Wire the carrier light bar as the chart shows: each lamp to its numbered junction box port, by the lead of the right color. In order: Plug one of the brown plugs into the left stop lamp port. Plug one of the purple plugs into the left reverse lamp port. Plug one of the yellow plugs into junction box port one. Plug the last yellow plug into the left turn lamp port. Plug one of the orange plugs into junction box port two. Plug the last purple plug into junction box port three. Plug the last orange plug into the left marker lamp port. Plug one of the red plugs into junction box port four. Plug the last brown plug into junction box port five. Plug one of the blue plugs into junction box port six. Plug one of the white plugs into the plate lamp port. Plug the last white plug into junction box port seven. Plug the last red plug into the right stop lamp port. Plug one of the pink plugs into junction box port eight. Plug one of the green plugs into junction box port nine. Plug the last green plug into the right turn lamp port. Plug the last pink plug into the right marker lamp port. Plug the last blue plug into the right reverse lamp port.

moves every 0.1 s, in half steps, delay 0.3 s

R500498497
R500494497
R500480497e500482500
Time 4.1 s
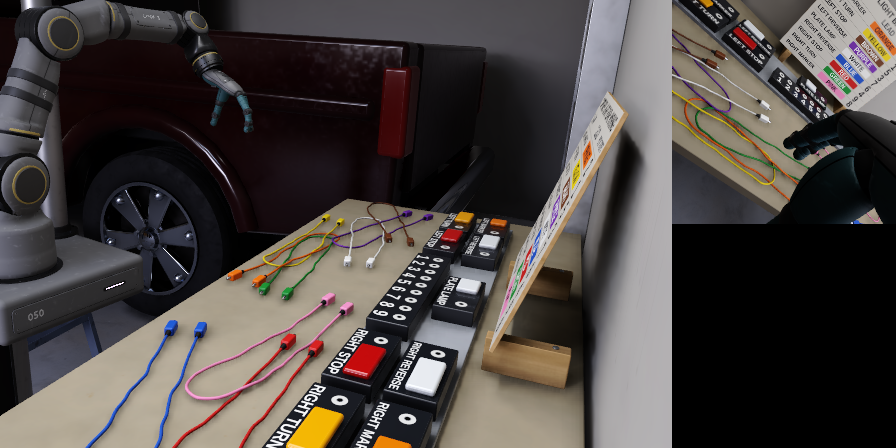C518 R451553573500600500585500447080t513490603i518589604m503590605e381512521

R500462497e500464500
R501442496e500448500
R501430496e501442501
R500432497e501442501
R500436497e501442501
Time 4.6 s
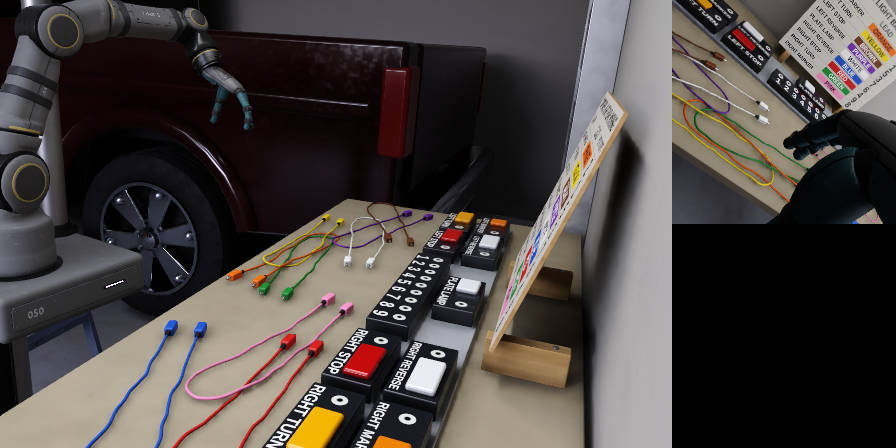C518 R451551573500600500585500447080t513490603i518589604m503590605e381510521

R500440497e501442501
R500448497e500442500
R500464497e500452500
hold
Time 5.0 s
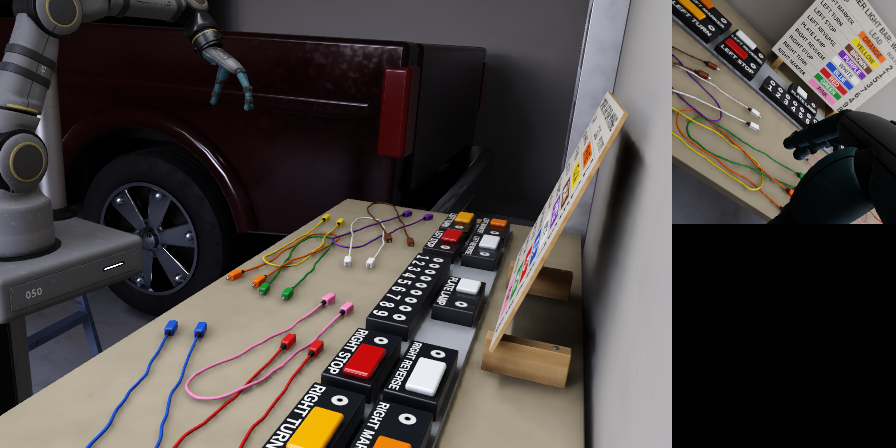C518 R451541573500600500585500447080t513490603i518589604m503590605e381501521

hold
hold
hold
hold
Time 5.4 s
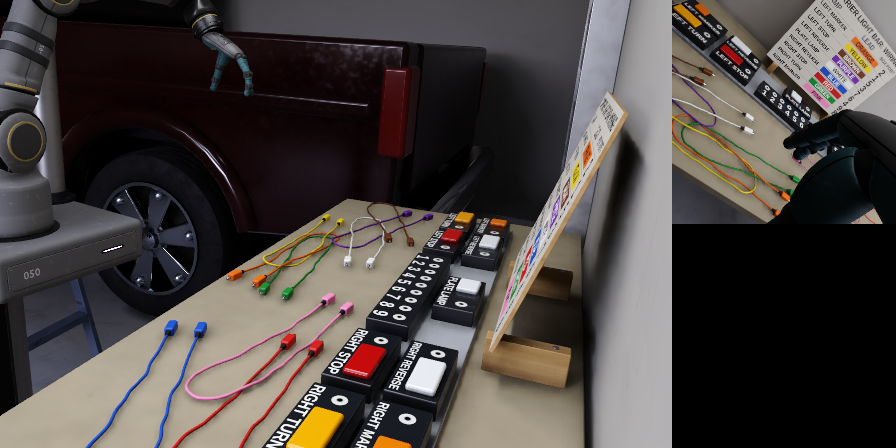C518 R451534573500600500585500447080t513490603i518589604m503590605e381493521

B501504501
B505512504
B509523508
B514534513
R506500500 B517544516
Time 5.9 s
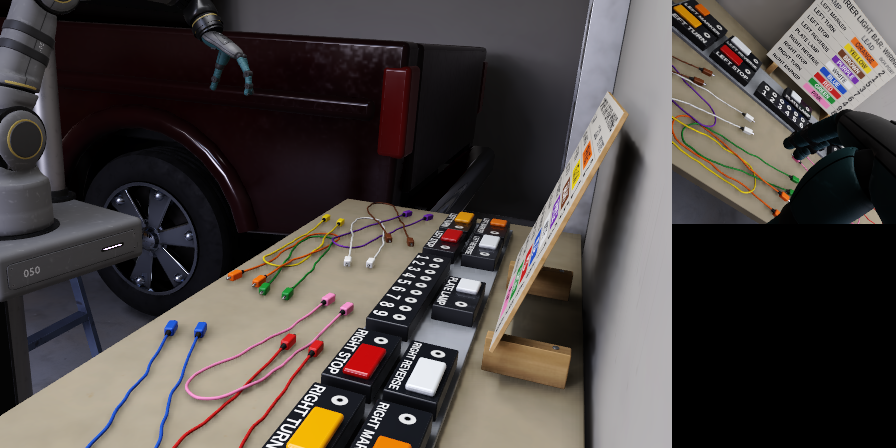C518 R451534573500600500585500447080t513490603i518589604m503590605e381492521

B520552519
B522559521
B524563522
B525565523
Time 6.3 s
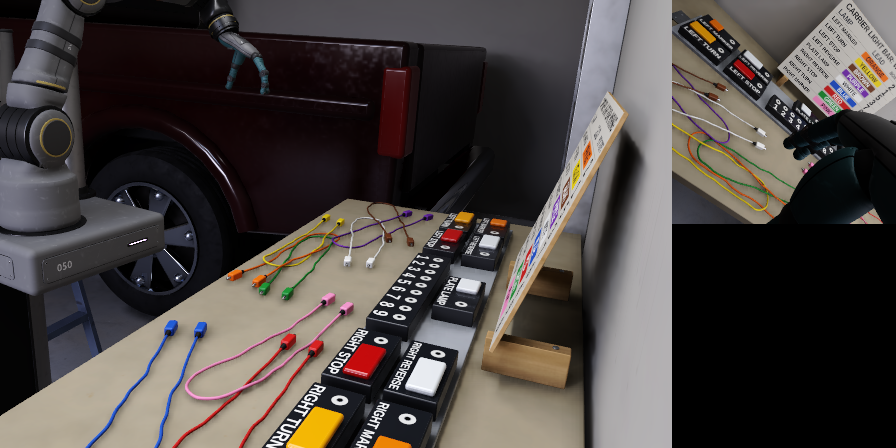C518 R460534585500600500587500450080t513490603i518589604m503590605e392492530

B524564523
B523562522
B522557520
B520551518
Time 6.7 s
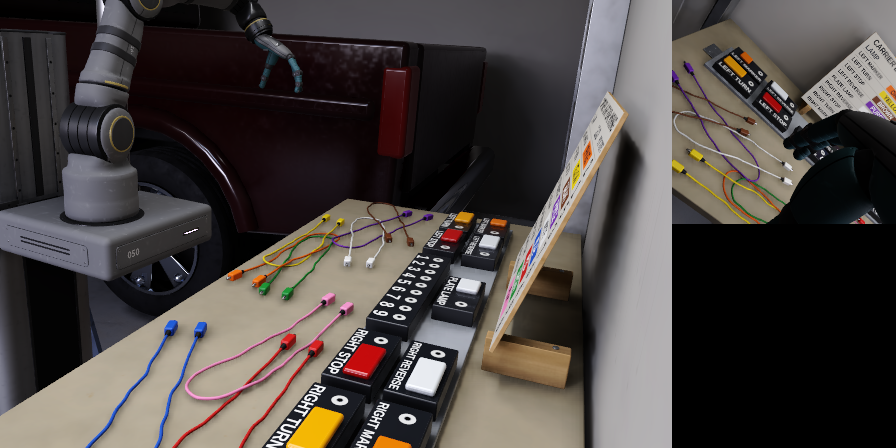C518 R476534608500600500590500456080t513490603i518589604m503590605e411493550

B516542515
R499498496 B512532512
B508521508
hold
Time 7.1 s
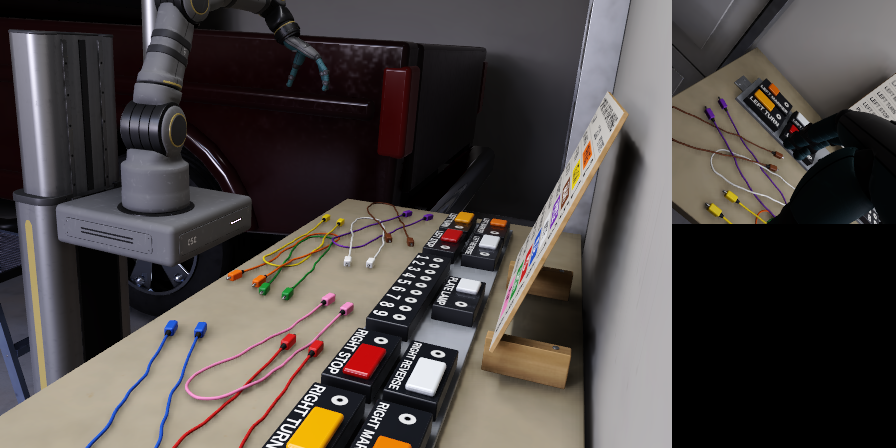C518 R490534631500600500592500461080t513490603i518589604m503590605e429492568

hold
hold
hold
hold
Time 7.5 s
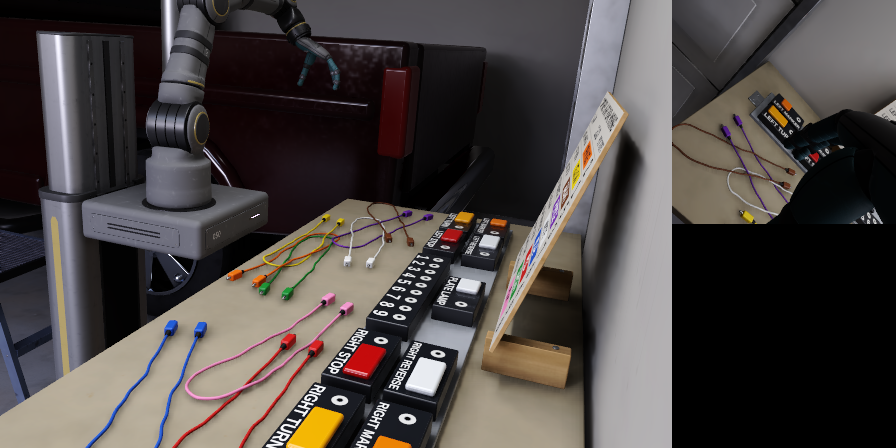C518 R495534641500600500593500464080t513490603i518589604m503590605e435492576

hold
hold
hold
Ri499500500m500496500
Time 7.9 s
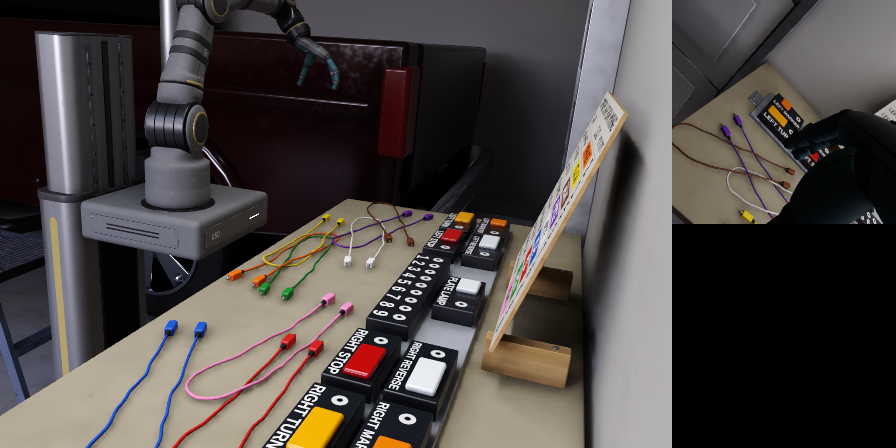C518 R495534640500600500593500463080t513490603i518589604m503590605e435493576

Ri498500500m500476497
Ri496500500m501455480
Ri496500500m501454466
Rm501471461
Rm501489475
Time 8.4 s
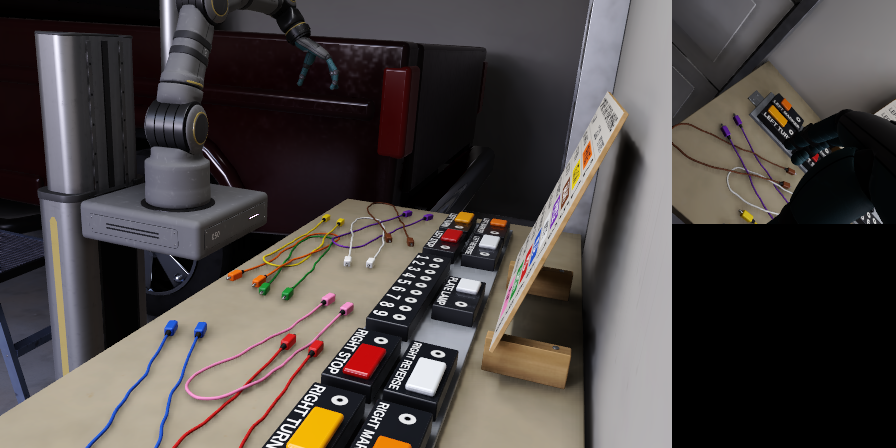C518 R495534640500600500593500463080t513490603i517589604m503576604e435492576

hold
Rm500499496
R503500494t500502501i500498501
R517512480492496500500t500507501i500493499m500500499
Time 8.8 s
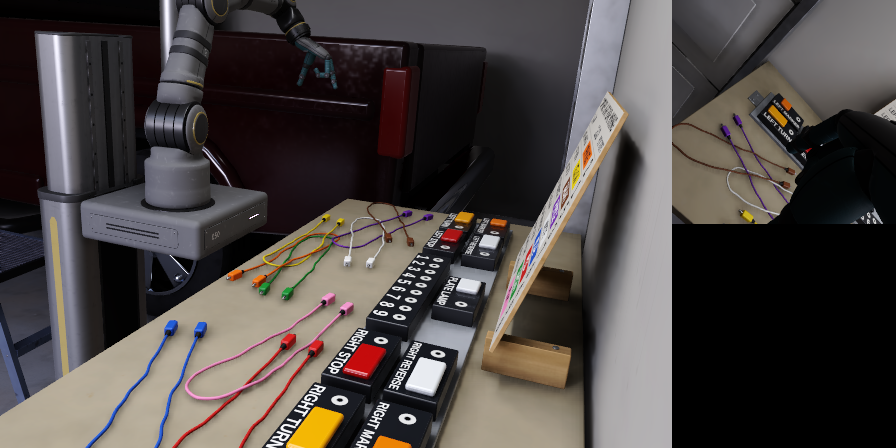C518 R495534640500600500593500463060t513490603i513588604m505537565e435492576

R536528459482492501500t500510498i499488494
R555548437472488503500t500512494i500488490
R570562417467486504500i500489487
R578570406466486506500i501490491
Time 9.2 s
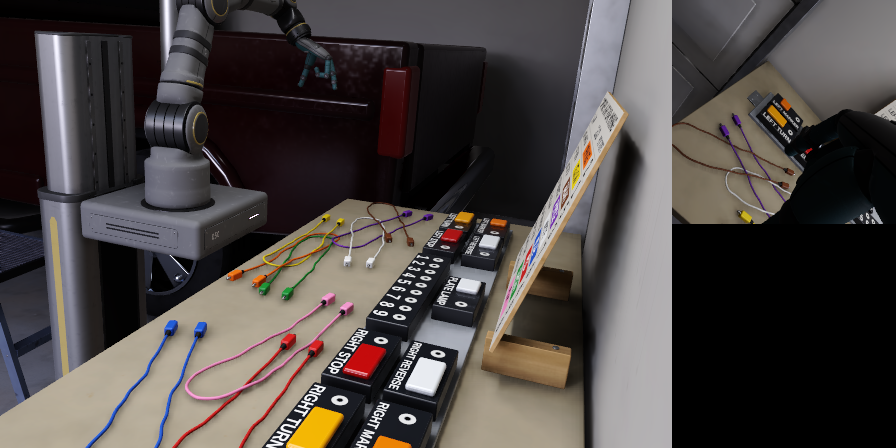C518 R496535639500600498593499464054t513492604i513582605m505537563e435492576

R581574403467486507500t497499492i501490496
R581574403469486506500i501490499
R581576403470488507500t499499487i500495500
R581578403472488506500t499506492i500495500
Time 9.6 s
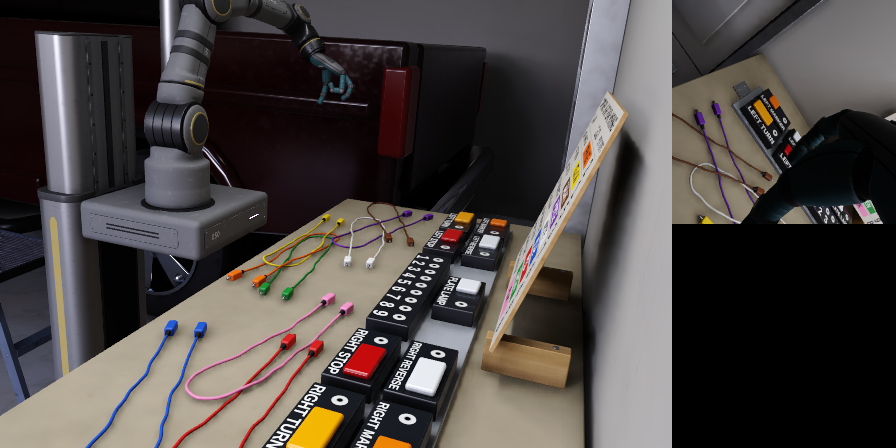C518 R506544627498598481596496471031t513508607i513567592m505537563e437492575

R580580404473488507500t500510495i500496500
R580580404473488507500t501511497
R578582406473488507500t501509499
R578584406475488508500t500502500i500499500
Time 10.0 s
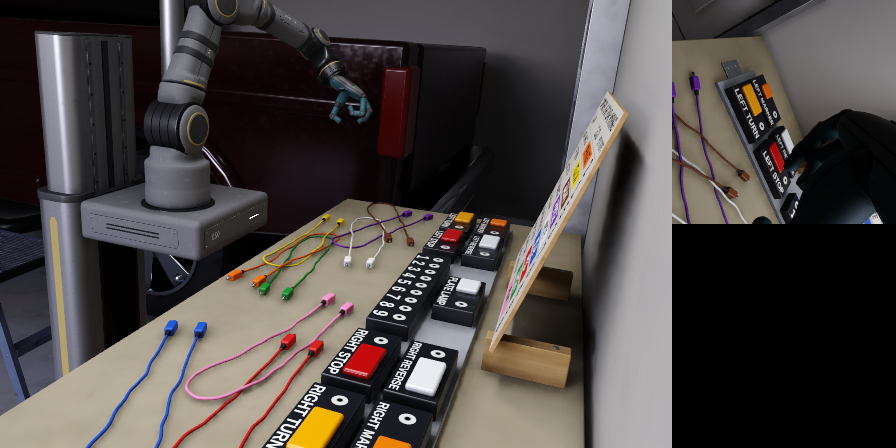C518 R518556611497594465598496479025t513510592i514559592m505537563e441493575

R578586406475488508500t500501500
R577588407476488510500t500502500
R575590408476488510500t501504500
R573594411474488511500t501502499i501497499m500500499
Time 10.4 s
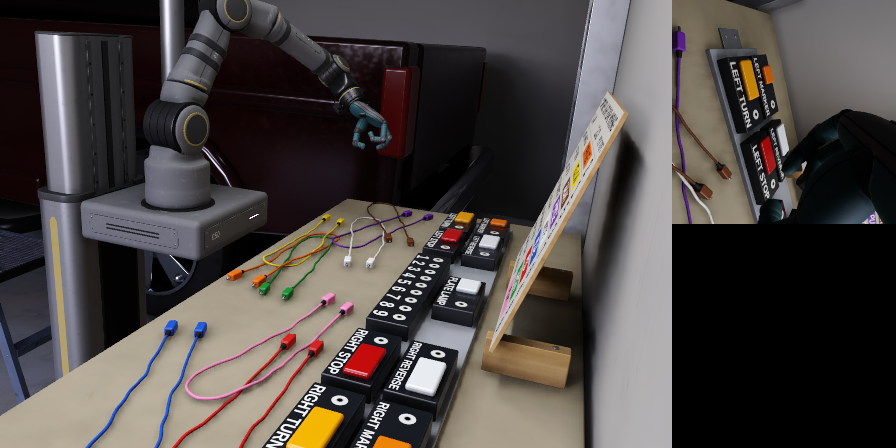C518 R530569597495587452599498485015t514519591i514557592m505537563e447496577

R571596415474488511500t500501500i500499500m500500499
R567604420474488511500t500501500i500501500m500499500
R561608425476488510500i499501500m500500501
R551604438480490508500i500501500
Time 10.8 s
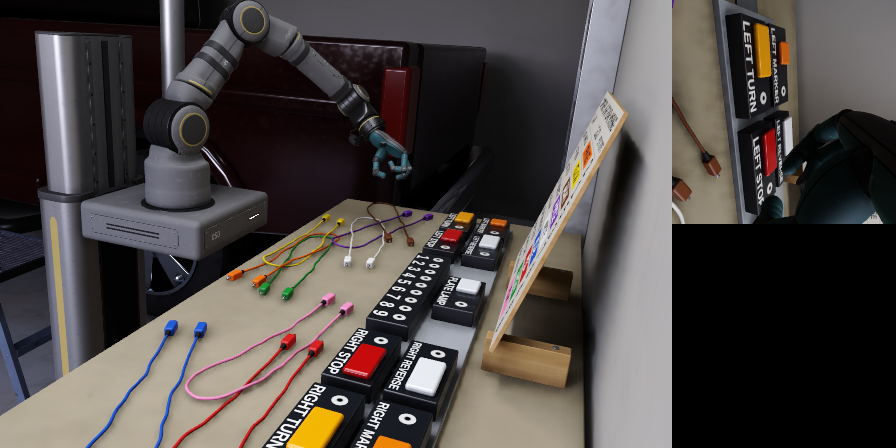C518 R542583582493580440600502491012t514522590i515555591m505537562e456502581

R540590452487492507500
R524564470493494504500
hold
hold
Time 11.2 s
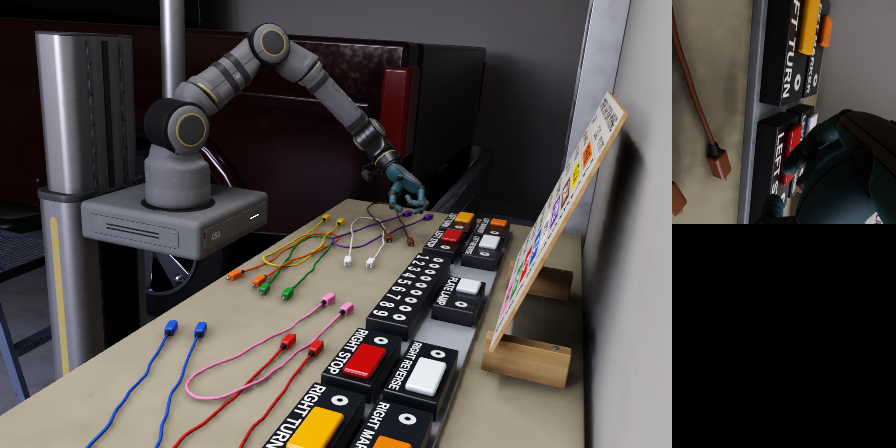C518 R551599571492571430600508496011t514522591i514556591m505536563e467513586

hold
hold
hold
R500520497501498499500
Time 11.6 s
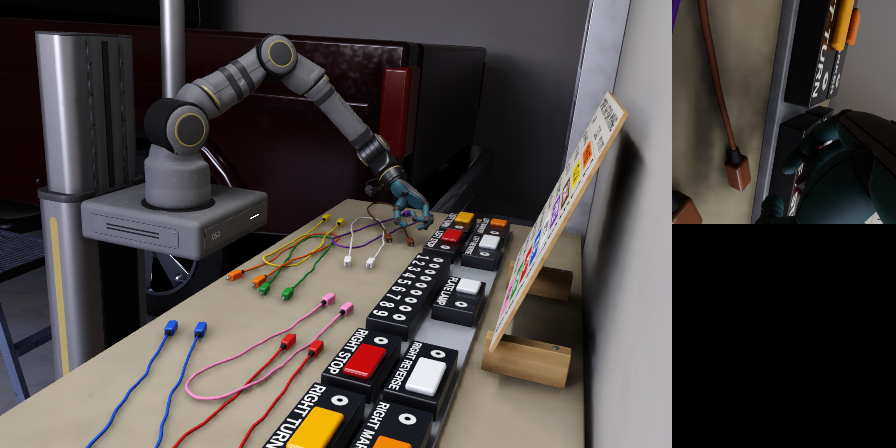C518 R553605568492569428600509498011t514523591i515556591m505537563e471519587

R500538497501496499500
R500552497
R500548497
R500534500
hold
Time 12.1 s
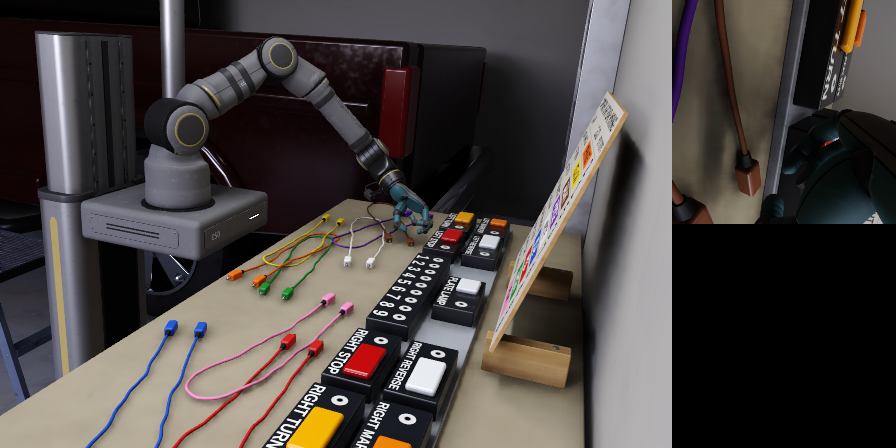C518 R553608568494569428600509499011t514523591i515556591m505537563e471520587

hold
hold
hold
Rt500505500i500495500
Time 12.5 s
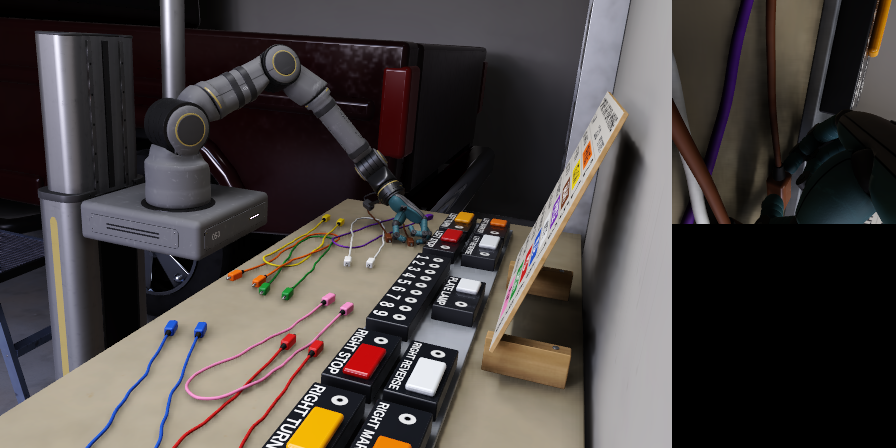C518 R553614568494569428600508500011t514523591i515556591m505537563e473524589

hold
R500500497
Ri501495500
Ri501495500
Rt500497500i500499500
Rt501505497i501494497m500500498
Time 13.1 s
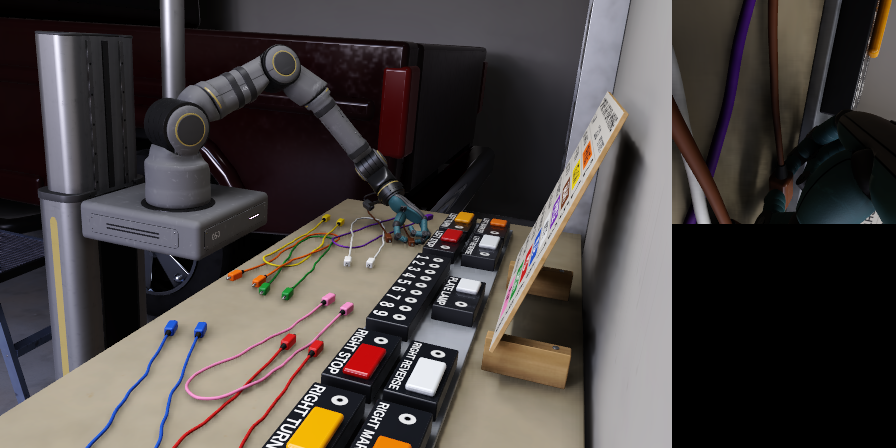C518 R553614568494569428600508500005t514527591i515553592m505537563e473524589

Rt502513492i502489492m500500497
Rt502518490i503485490
Rt502512493i503489493m500500497
Rt501510496i502491496m500500497
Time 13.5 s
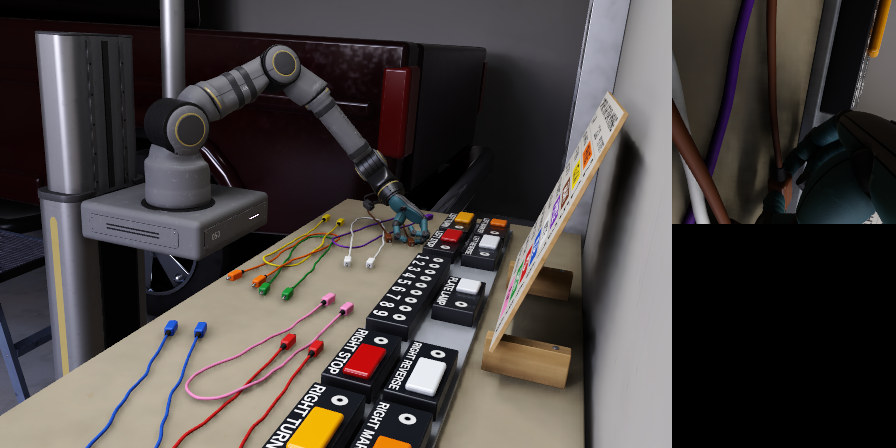C518 R553614568494569428600508500005t514526591i515550591m505537563e473524589

Rt501509496
Rt501510496i498490495m500500497
Rt502512494i500488493
Rt503514493i502486492m500500497
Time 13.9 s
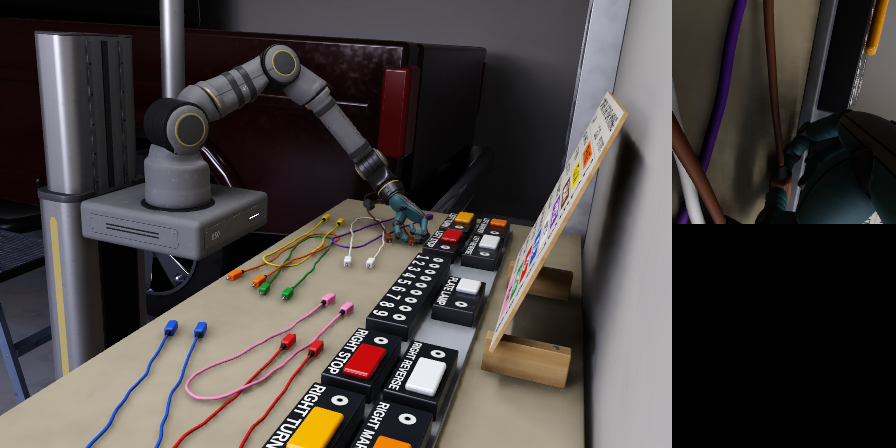C518 R553613568494569428600508500003t515528590i519549591m505537559e473524589

Rt502513494i502488493
Rt502514493i501486492m500500498
Rt502513493i502487492m500501498
Rt502509496i502492496
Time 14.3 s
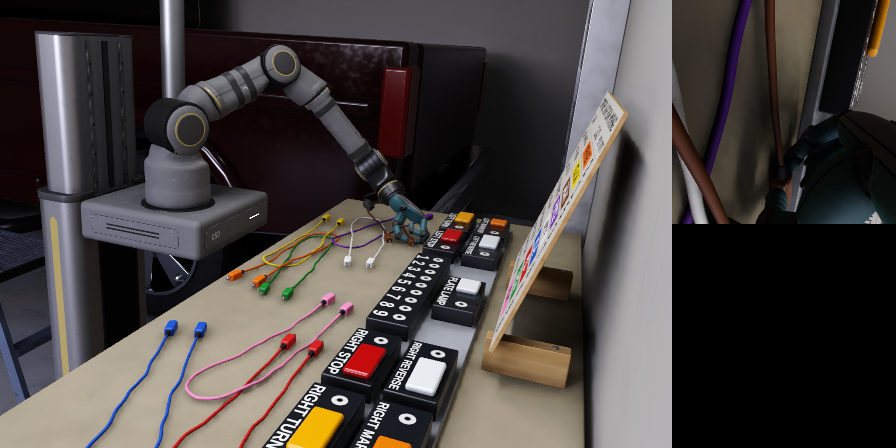C518 R553614568494570428600508500003t514528590i517550591m505537556e473524589

Rt502508496
Rt502510495i500490494
Rt502512494i501488493
R499498499t502515492i502487491
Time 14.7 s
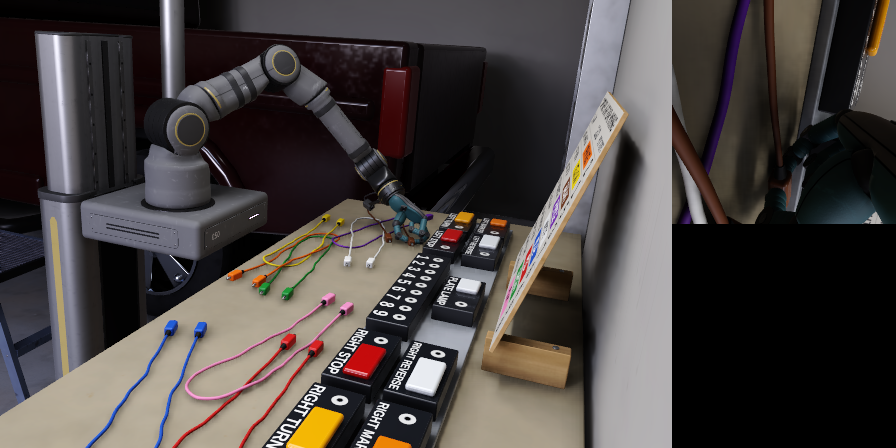C518 R553613568494569428600508500003t515527590i517549592m505538553e473524589

R500478494t502516491i502485490
R499450490500498500500t501512494i502489494m500500499
R499412479t501508496i501493496
R499386465
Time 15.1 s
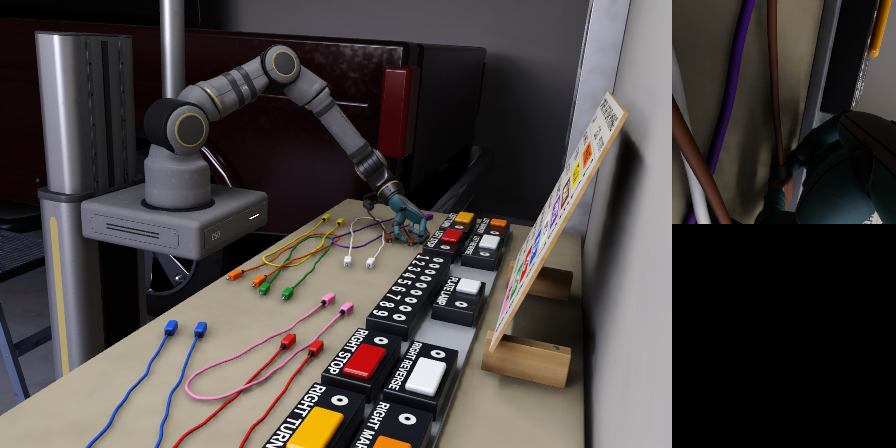C518 R553614568494569428600508500004t515527590i515549591m505538553e473524589

R499374442500498500500
R499376419
R500388395499498501500
R505402374500498500500t501509496i502491495
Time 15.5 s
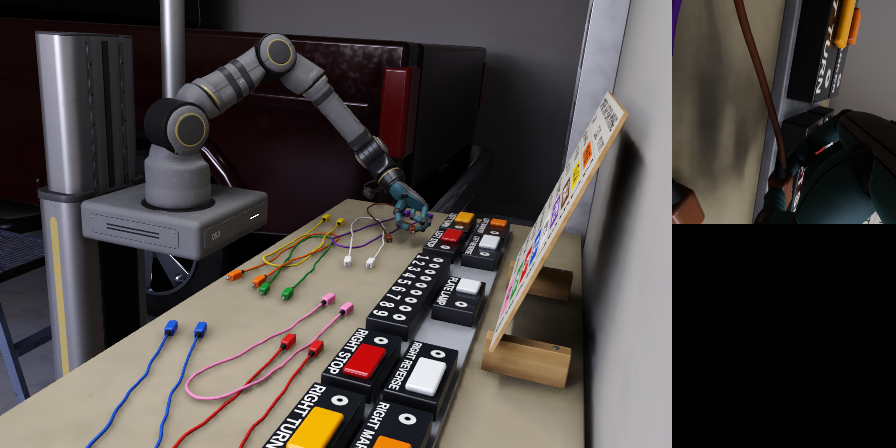C518 R553603566495570428600508501004t515527590i515549592m505538552e470516586

R511422354503498497500t501511495i502490494
R518440347513496490500t501513494i502488493m500500501
R520460376535494473500t501511495i502489494
R520478412560492461500t501507497i500492496
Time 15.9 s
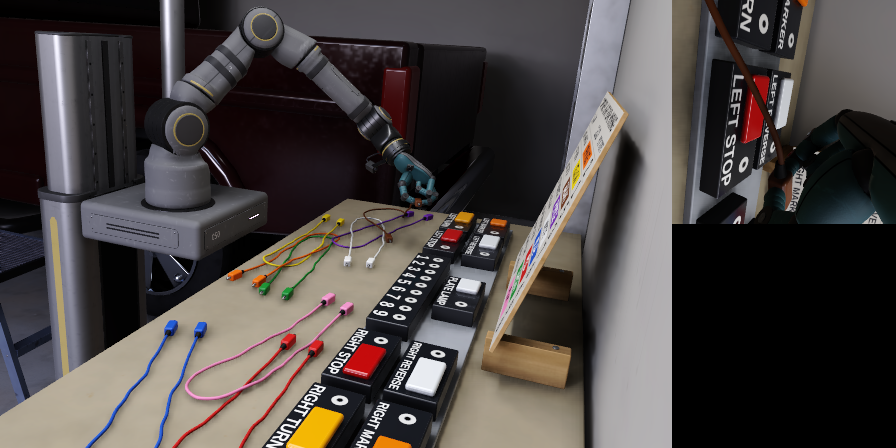C518 R553585552496569428600508502004t515527590i515550591m505538552e464505576

R517492455581492454500i497492495
R513500482594492458500e500498497
R513506496602492467500t501510495i502491494e516502473
R517506500605492475500t501512494i502489493e531506444
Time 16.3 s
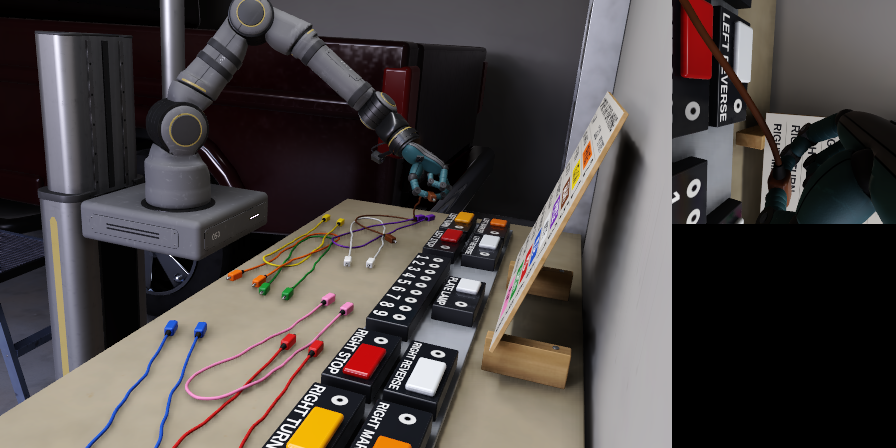C518 R556578532506579438600497505003t514527590i516550592m505538553e461499567

R520514500605492486500t502514493i503488492e548520432
R518522501603492499500t502516492i503486491e561536434
R516530501595492510500t502517490i504485489
R513534501586492516500t502518490i504484489
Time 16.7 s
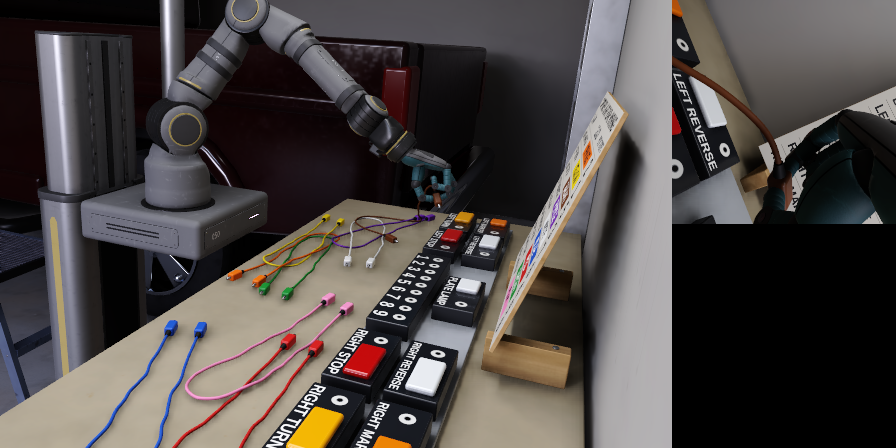C518 R559580532526595484597474502004t515527590i515549591m505538553e462499564

R510538501573492520500t502519489i504482488
R510540501565494523500
R508548500555494524500
R507554501548494526500t501517490i503484490
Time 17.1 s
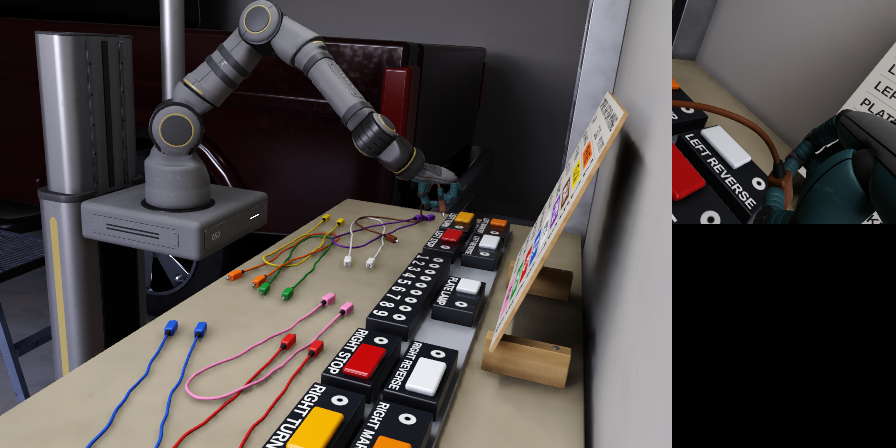C518 R562583534525591534597476492003t516527591i515549591m505538553e472505555

R506560500538496521500t501515492i503486492m500500499
R503558500528496517500t501510495i502490495
R501544499t500509496i501491495
hold
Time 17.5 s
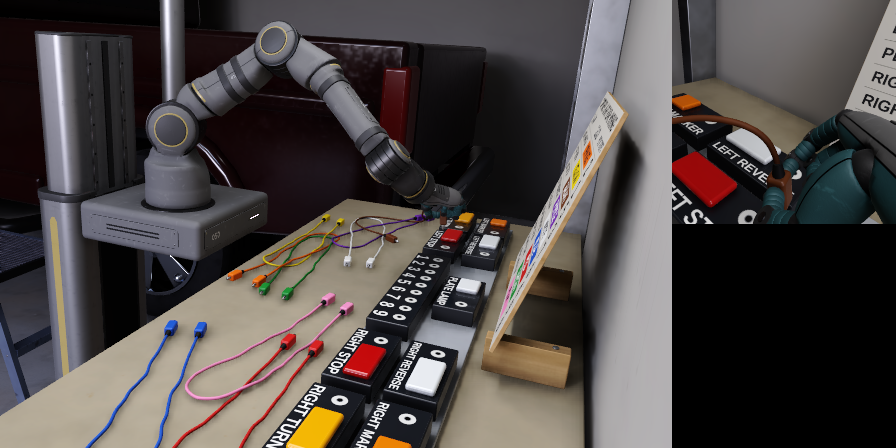C518 R563590535513578562599491490003t516527591i516549592m505538553e480514547

hold
hold
hold
hold
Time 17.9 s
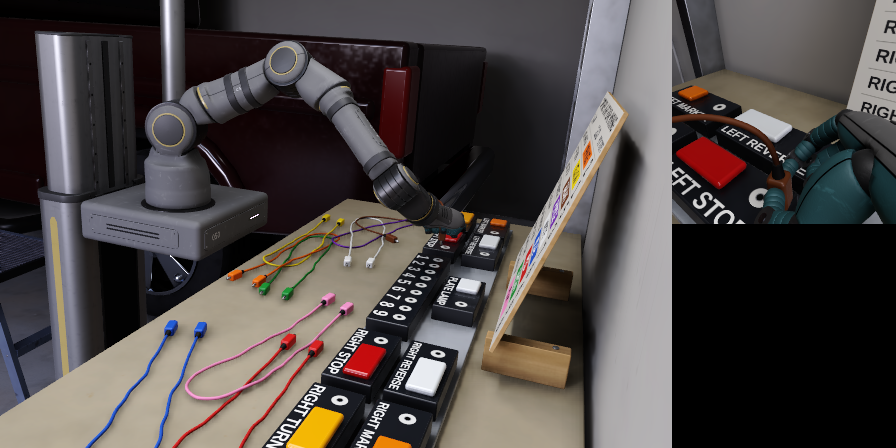C518 R563597535506570571600500492004t515527591i515549592m505538552e484522543

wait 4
R508498514504500499500
R518500527508500497500
R522506534511500494500
R518512530513500493500
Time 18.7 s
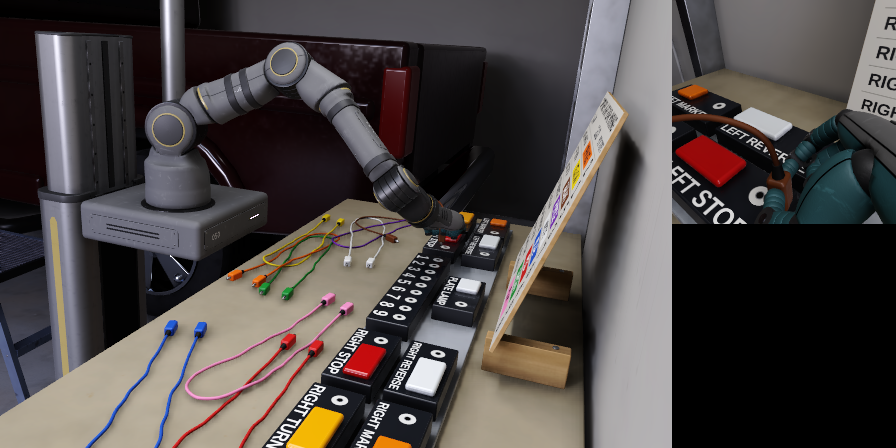C518 R563597535506570571600500491004t515527591i515549592m505538552e485522543

R511512520510500493500
R506510509
R503510503
R500510500
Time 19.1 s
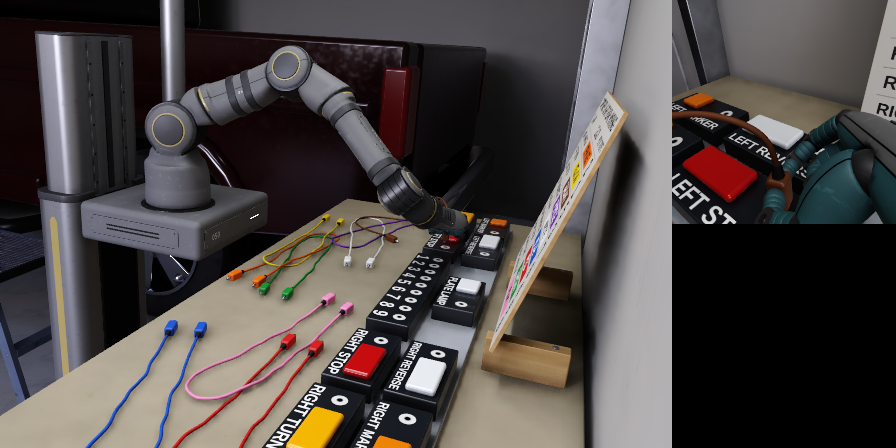C518 R566598540508567574600498492004t515527591i515549592m505538552e486524543

R500510500
R500508500
hold
R501506499t501512494i502489493m500500501
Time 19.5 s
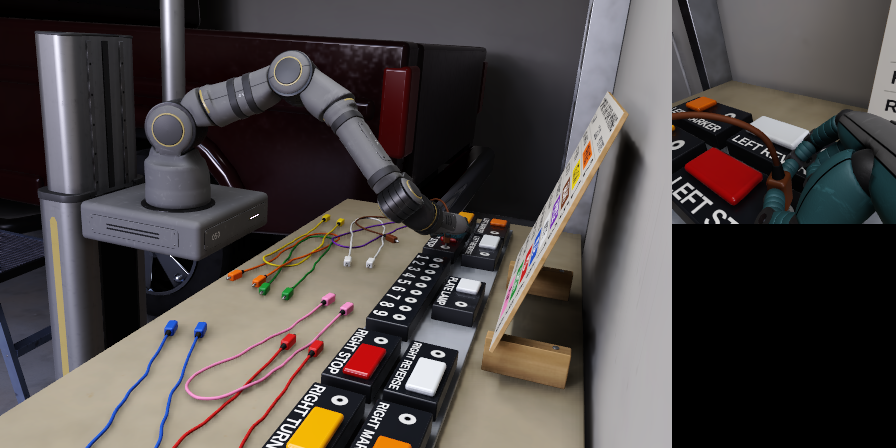C518 R567600541509564576600496491004t515527591i515549592m505538552e486526542

Rt501514493i503488492
R501506499t501515492i503486491
R500508500t501517491i503485490
R500510500t501519489i504483488
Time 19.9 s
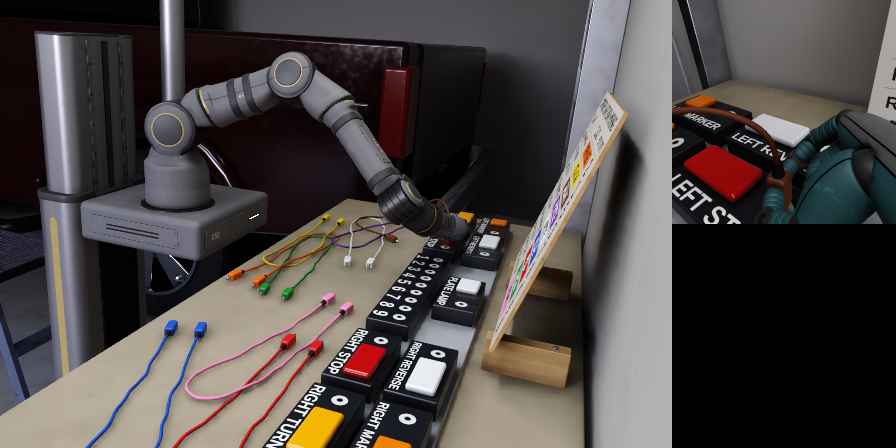C518 R567601541509564576600496491004t515527591i515549592m505538552e487526542

R500512500t501520489
R500514500
R500516500
R500518500
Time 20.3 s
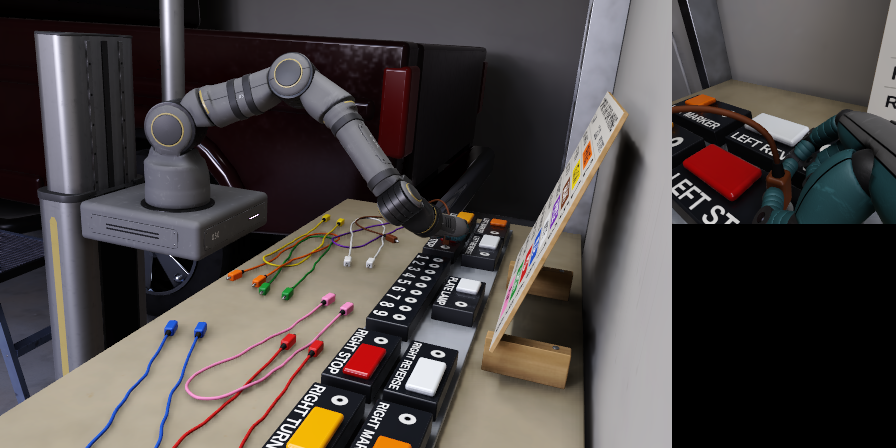C518 R567601541509564576600496491004t516527591i516549592m505538553e487527542

R500520500501500501500
R500524500
R500526500
R500522500
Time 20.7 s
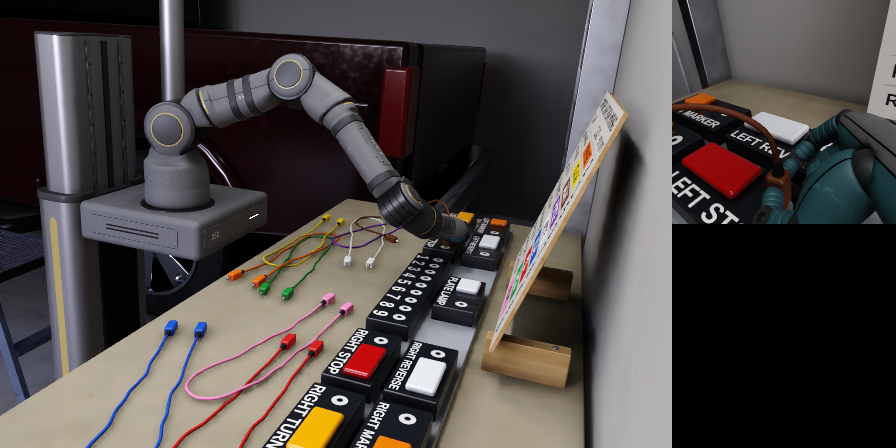C518 R567602541509564576600496491004t517527591i515549592m505538553e487527542

R500524500
R500524500
hold
R500520500
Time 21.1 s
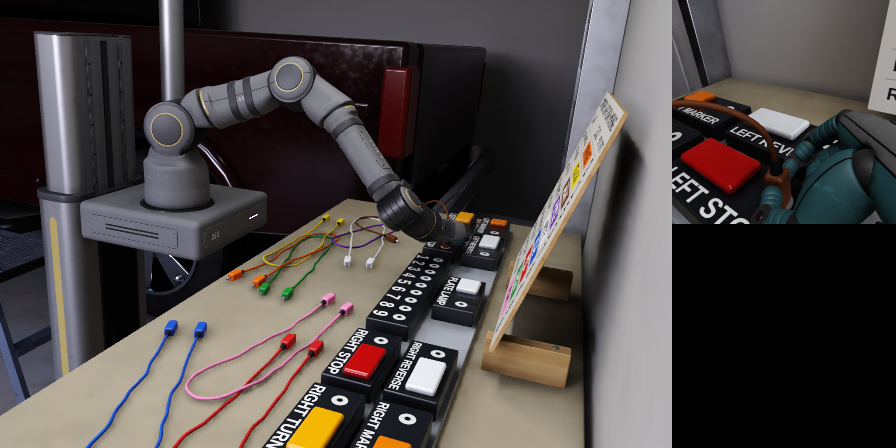C518 R567603541509564577600496491004t517527591i515549591m505538553e487528542

hold
hold
R501508499t499511495i502491495
R500498497t499500500i500499500
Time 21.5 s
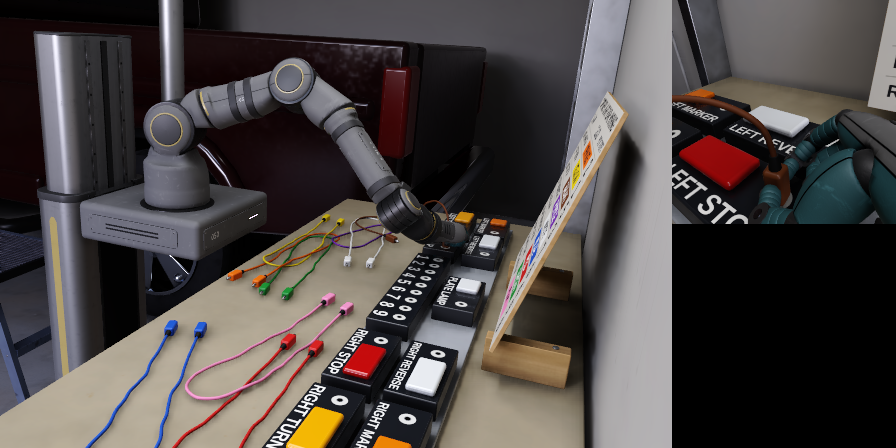C518 R567604541510564577600495491004t519527591i515548591m505538553e488529541

R500494497t500499500i500501500
Rt499498500i499502500
R501492499t499498500i499503500
R500492494t499497500i499503500
R499488482t500496500i500504500
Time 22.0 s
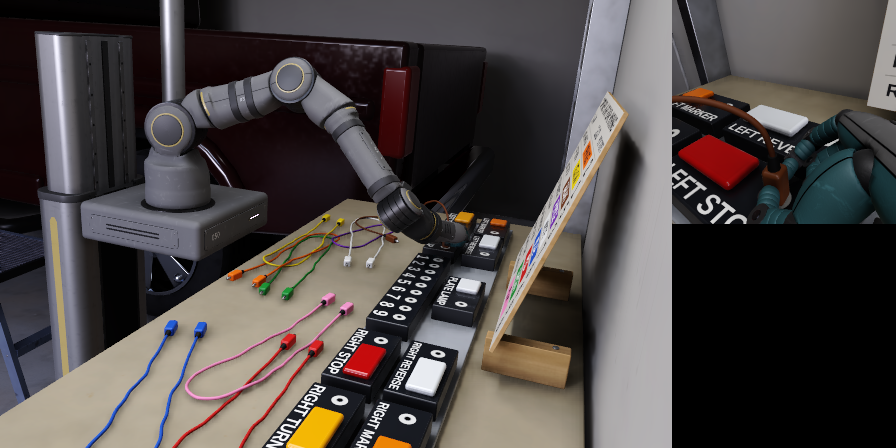C518 R567604541509564576600496491006t519525591i516549591m505538553e487529541

R495480463t500496500
R492462435t499499500i500503500m500499503
R489442412t497502500m500500505
R491418402i499502501m500500505
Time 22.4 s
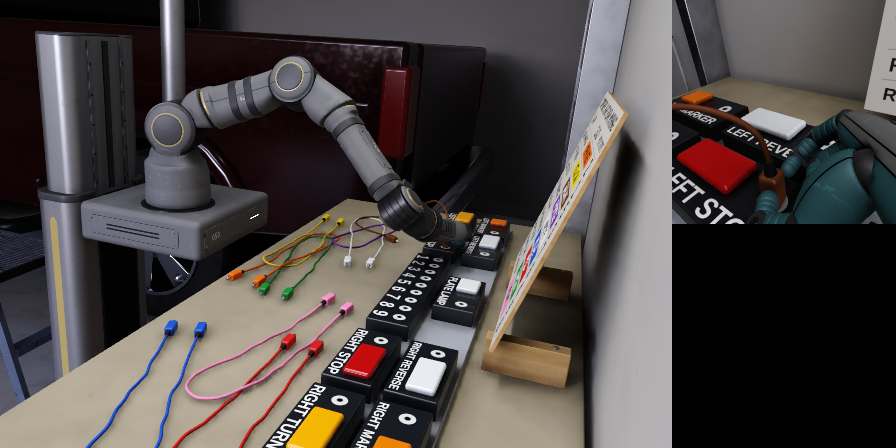C518 R567602539509564576600496491011t518521591i515553591m505538553e487528541

R491398408t497502500m500500505
R490378431497496497500m500500504e479466484
R493366459492490494500m500499504
R494384503480474483500
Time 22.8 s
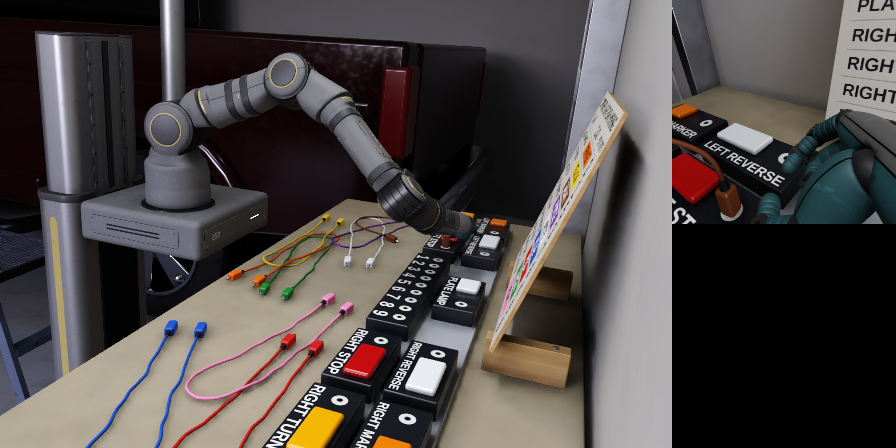C518 R566593527509564576600496491012t516522591i515556592m505537558e486527537

R498412544468456473500
R500448579456440462500
R500470602451432456500
R499484619449428452500
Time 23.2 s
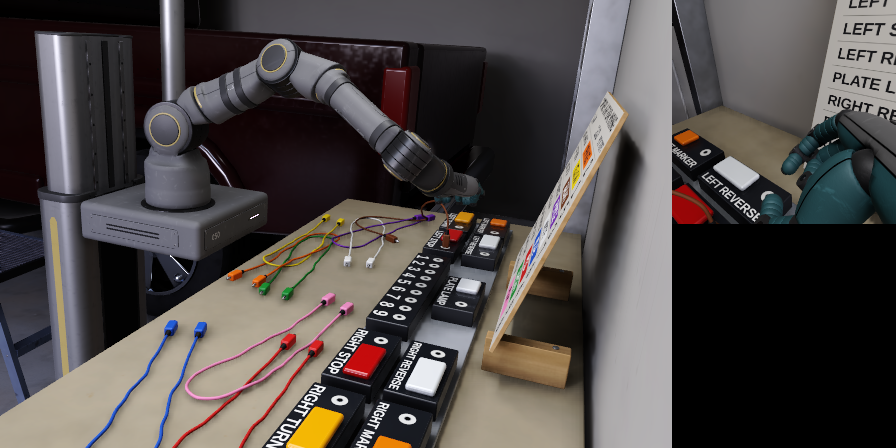C518 R565575521507568573600491499011t514523591i514556592m505536562e482521535

R499492630451426450500
R498498640452426446500
R498504646454426445500
R496508650455426443500
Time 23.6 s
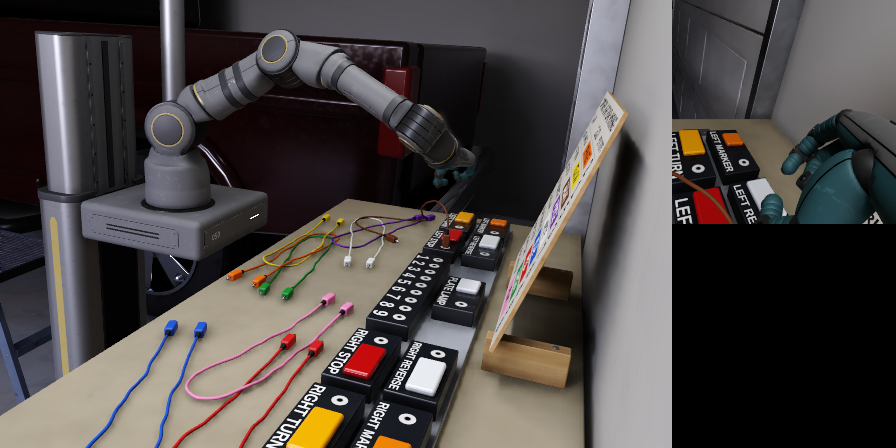C518 R565570536501584554589474538011t514523591i514556592m505536562e481517541

R496512653458426443500
R496518653459426442500
R496522653461426440500
R496528653462426439500
